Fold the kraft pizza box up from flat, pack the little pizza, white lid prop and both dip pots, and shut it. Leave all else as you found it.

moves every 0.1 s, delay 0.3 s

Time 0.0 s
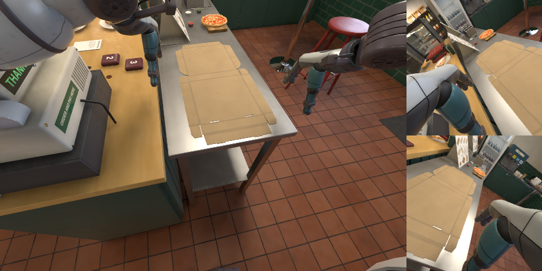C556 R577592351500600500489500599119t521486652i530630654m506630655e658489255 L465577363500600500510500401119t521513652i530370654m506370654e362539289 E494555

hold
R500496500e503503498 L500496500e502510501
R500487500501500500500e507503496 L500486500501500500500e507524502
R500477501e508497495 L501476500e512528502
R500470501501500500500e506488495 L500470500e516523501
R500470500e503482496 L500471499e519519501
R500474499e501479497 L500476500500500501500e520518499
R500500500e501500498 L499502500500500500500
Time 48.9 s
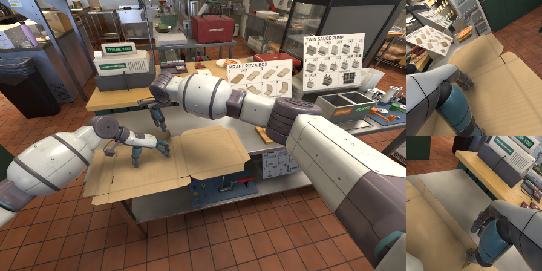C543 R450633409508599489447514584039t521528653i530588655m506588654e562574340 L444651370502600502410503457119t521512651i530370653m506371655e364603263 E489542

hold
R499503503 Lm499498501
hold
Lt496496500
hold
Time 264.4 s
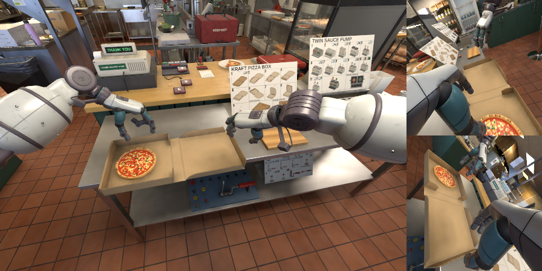C543 R540613368504593537413485547059t521518653i534597655m509598654e660561279 L439614371513598484407506464051t521491653i521394654m508446593e361583271 E489542

R535503529499527505500t500499500i500499500m500500501 L439498479506493500500e474488451
R535505529499527504500t500499500i500502500m500501500 L440499478506493501500e477489451
R535503530499527504500 L439497479506494501500e479486452
R535505529499527505500 L440499478505495501500
R536505529499527505500 L440500479504496500500
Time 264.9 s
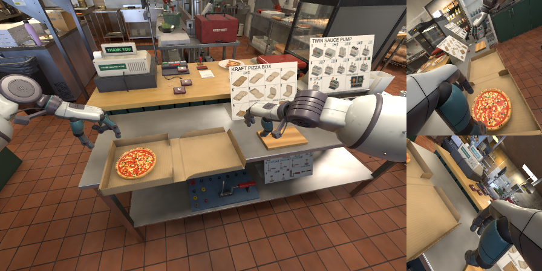C543 R560615383511595530449479584046t522525653i534591654m509593654e661561277 L406613360513599498412511454051t521491653i521394654m508446593e345580246 E489542

R536504530499527504500 L443500480502497500500
R536505530499527504500e490509514 L448502482
R535505530499527504500e488508517 L467502489
R536505530499527504500e487508518
R536506530499527504500e485510519
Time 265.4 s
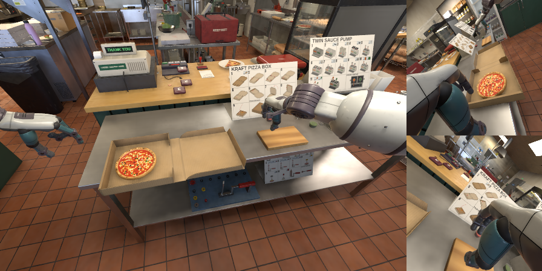C543 R579616397514597521494479598053t521521653i534595655m509595654e658564281 L375611350512599508416514447051t521491653i521394654m508446593e337573225 E489542

R537506530499527504500e484510520
R536506530499527504500
R535506529499527504500
R535504530499527504500
R537504530499527504500
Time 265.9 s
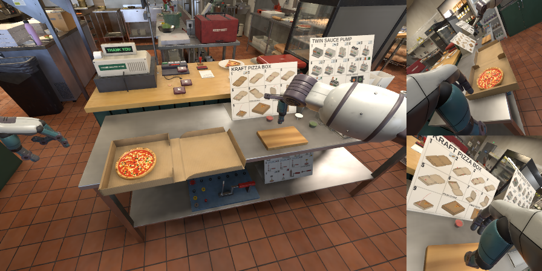C543 R597619411513598512540484590053t521521653i534595655m509595654e652569289 L367612347512599507416514447051t521491653i521394654m508446593e336572222 E489542

R537506529499527504500e474506527
R537507529499527504500e472503528
R536506529499526504500
R537507530498525504500
R541508533499518502500
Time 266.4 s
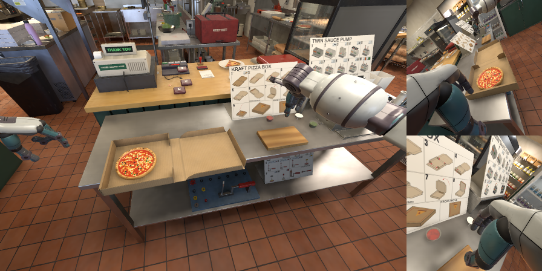C543 R615622425507600504578492563053t521521653i534595655m509595654e641573301 L367612347512599507416514447051t521491653i521394654m508446593e336572222 E489542

R545511536500510500500
R544516534501504499500
R536519529501501499500
R521514517
R507506507
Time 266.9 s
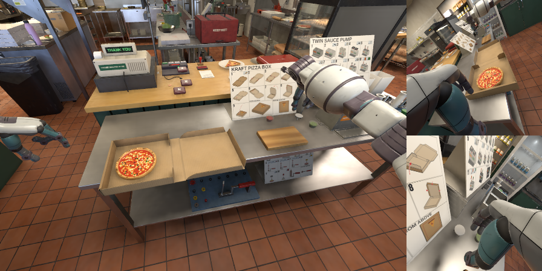C543 R636626440501600500595499532053t521521653i534595655m509595654e625574316 L367613347512599507416514447051t521491653i521394654m508446593e336572222 E489542

hold
R500499500
hold
hold
hold
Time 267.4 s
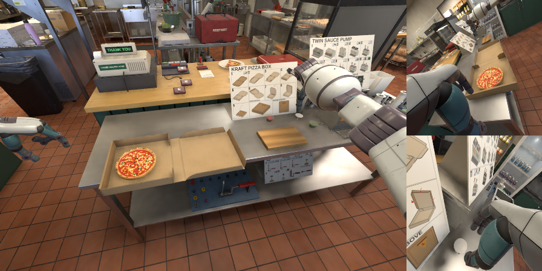C543 R645632448501600500595499531053t521521653i534595655m509595654e615573323 L367612347512599507416514447051t521491653i521394654m508446593e336572222 E489542

R500501502 L500500501
hold
hold
hold
R499514505500506500500
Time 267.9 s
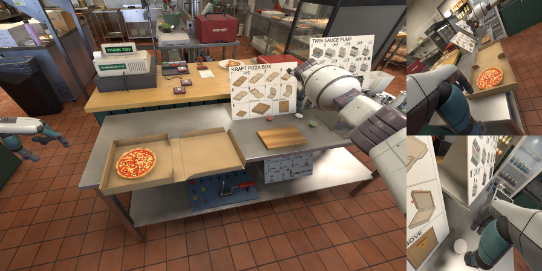C543 R646632448502600501595498531053t521521653i534595655m509595654e615573323 L367612347512599507416514447051t521491653i521394654m508446593e336572222 E489542

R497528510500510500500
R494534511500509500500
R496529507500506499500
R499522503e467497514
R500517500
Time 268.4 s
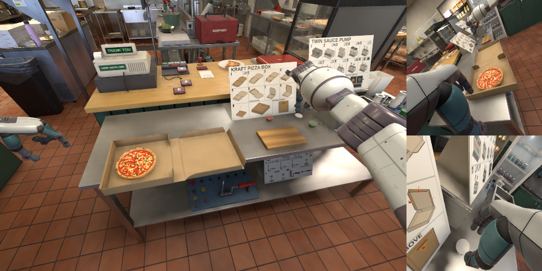C543 R645637450501600500597499525053t521521653i534595655m509595654e606572328 L367612348512599507416514447051t521491653i521394654m508446593e336572223 E489542

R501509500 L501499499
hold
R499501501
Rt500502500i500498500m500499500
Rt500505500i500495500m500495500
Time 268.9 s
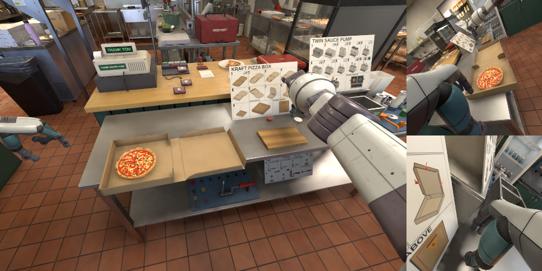C543 R645647451501600500598499519053t521521653i534595655m509595654e591571335 L367612347512599507416514447051t521491653i521394654m508446593e336572222 E489542

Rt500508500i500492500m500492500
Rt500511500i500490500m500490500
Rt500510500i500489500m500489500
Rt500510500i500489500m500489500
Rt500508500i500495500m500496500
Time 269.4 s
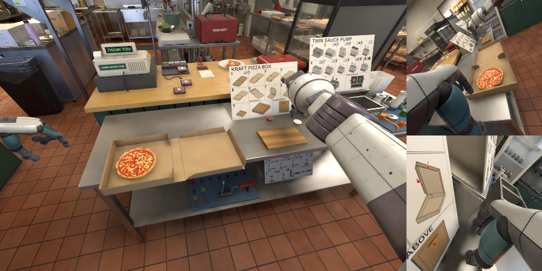C543 R644648451502600500598498520044t522525653i534590655m509591654e591571335 L367612347512599507416514447051t521491653i521394654m508446593e336572222 E489542

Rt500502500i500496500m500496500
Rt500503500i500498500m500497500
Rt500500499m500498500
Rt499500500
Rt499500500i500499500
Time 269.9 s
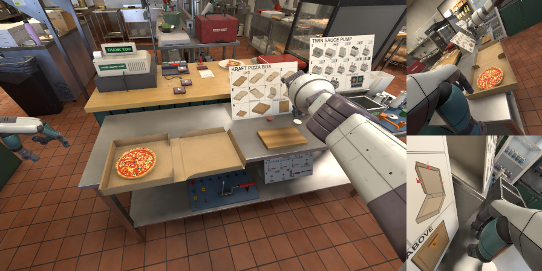C543 R644648451502600500598498520019t522539653i534578655m509579654e591571335 L367612347512599507416514447051t521491653i521394654m508446593e336572222 E489542

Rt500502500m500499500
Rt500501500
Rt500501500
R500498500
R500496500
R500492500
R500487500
